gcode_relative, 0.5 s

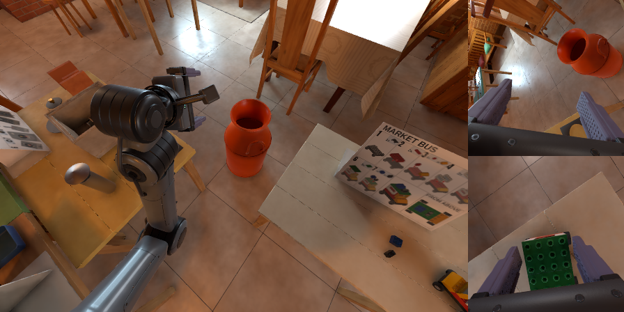R -20 -817 105, -30 -15 -94, -44 90 0, 74. L 540 74 481, 74 -27 -61, -64 -2 -77, 94. Base. Camera 222 -3 799, 44 -2 -90, -5 -100 0

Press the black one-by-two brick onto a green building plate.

T1 G91 G1 X0.9 Y0.1 Z21.0 A0.0 B0.1 C3.0 S73.9
